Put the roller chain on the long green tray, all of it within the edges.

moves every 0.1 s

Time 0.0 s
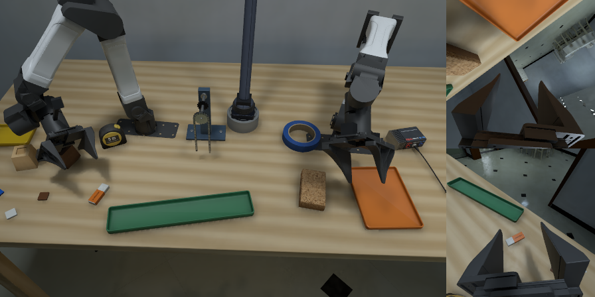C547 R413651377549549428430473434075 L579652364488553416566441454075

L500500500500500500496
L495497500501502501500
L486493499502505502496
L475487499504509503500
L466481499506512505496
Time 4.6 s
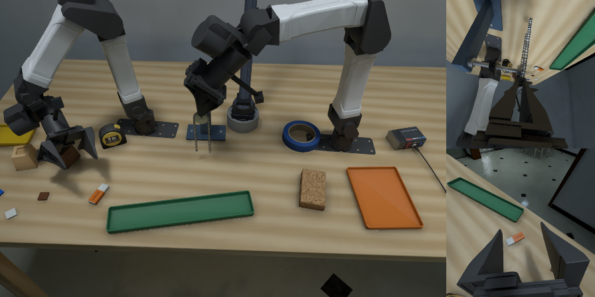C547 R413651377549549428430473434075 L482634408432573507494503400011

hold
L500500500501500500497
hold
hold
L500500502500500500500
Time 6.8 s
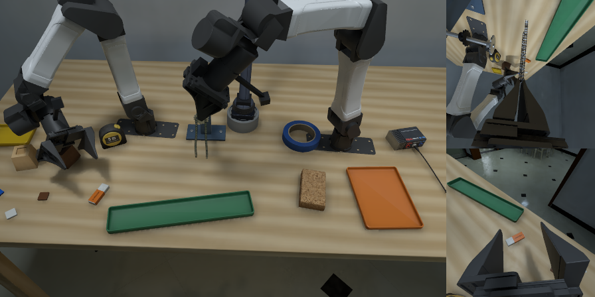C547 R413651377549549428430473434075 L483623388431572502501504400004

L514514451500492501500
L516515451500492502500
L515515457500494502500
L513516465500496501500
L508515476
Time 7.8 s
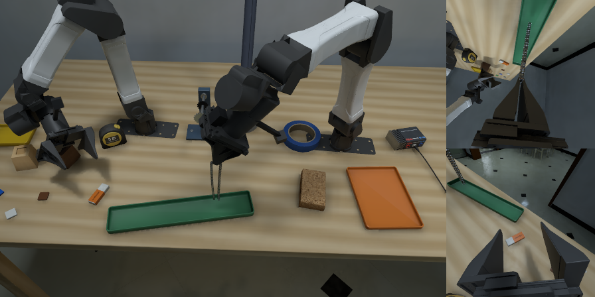C547 R413651377549549428430473434075 L492633366431572494512504401004

hold
hold
hold
hold
L493508498
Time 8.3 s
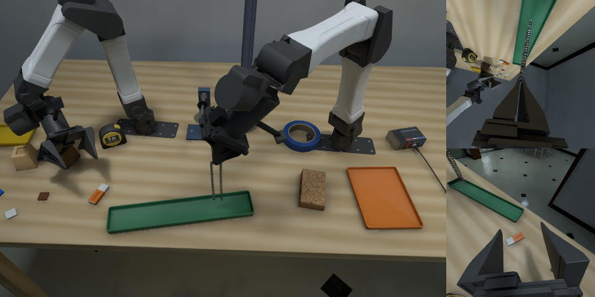C547 R413651377549549428430473434075 L492634366431572494512504401004

L488517495499501502500
L480525492
L473528492498501501500
L467531492
L466532493
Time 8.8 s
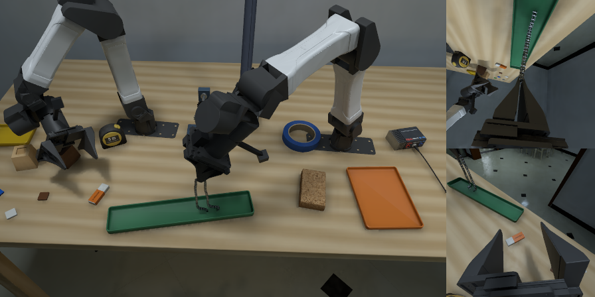C547 R413651377549549428430473434075 L481646363430571494511503401004

L465531493
L465530493
L463531493
L463532495
L464532496
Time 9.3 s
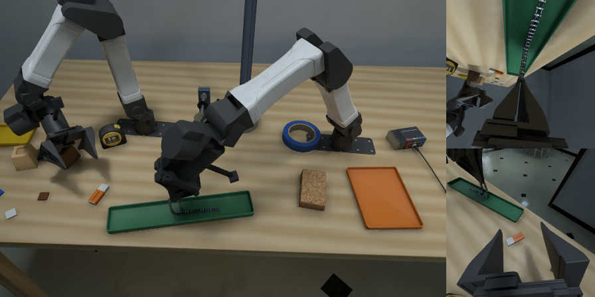C547 R413651377549549428430473434075 L465661360430571494511502401004

L466532496
L471528496
L476524497
L482519497
L487514498
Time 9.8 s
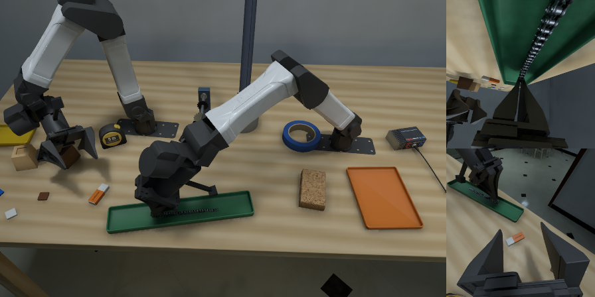C547 R413651377549549428430473434075 L453672359430571494511502401004

L492508499
hold
hold
L498500499
L498500499499499501520
hold
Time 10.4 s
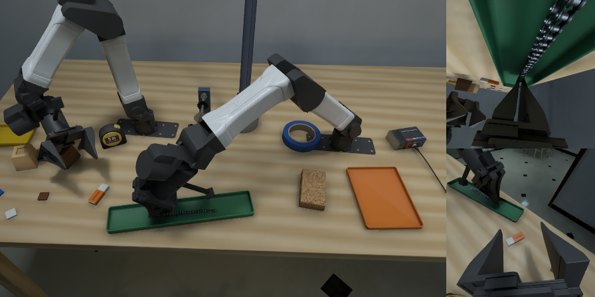C547 R413651377549549428430473434075 L452673359430571494511502401016

hold
L499499499500500500500
L499497499
L500490499
L502482499500500500517
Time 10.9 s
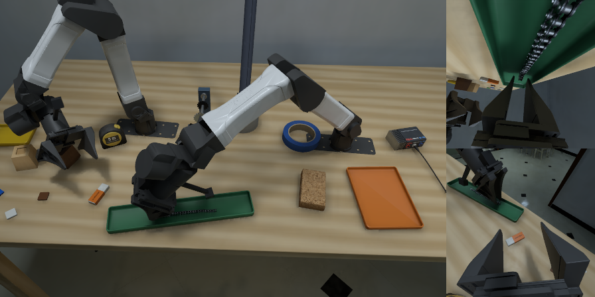C547 R413651377549549428430473434075 L452673359429571493511502401024

L506469501
L511459502500500500518
L518455504
L523458505500500500517
L522467505
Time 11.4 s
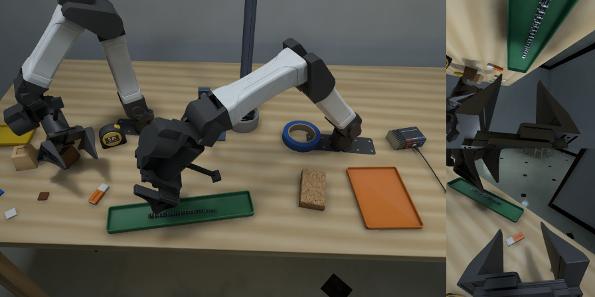C547 R413651377549549428430473434075 L458656359430571493512502401075

L520477504
L513487503
hold
hold
hold
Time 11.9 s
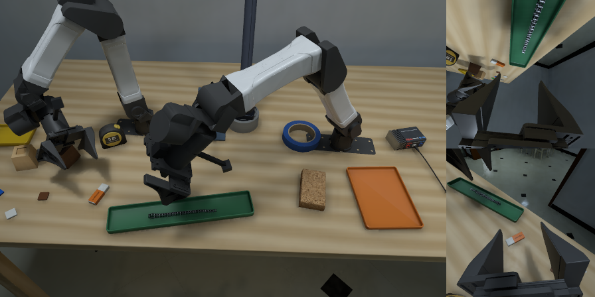C547 R413651377549549428430473434075 L463650360430571493512502401075

hold
hold
hold
hold
hold
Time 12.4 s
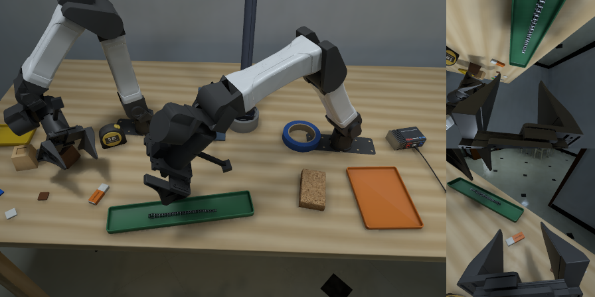C547 R413651377549549428430473434075 L463650360430571493512502401075

hold
hold
hold
hold
hold
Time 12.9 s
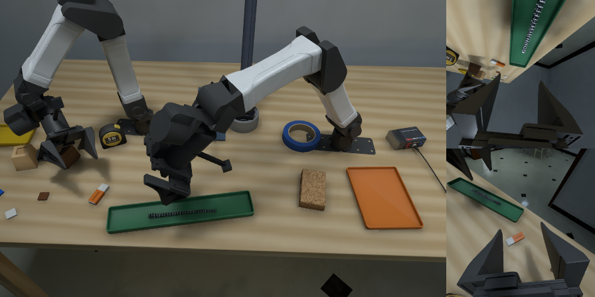C547 R413651377549549428430473434075 L463650360430571493512502401075

done
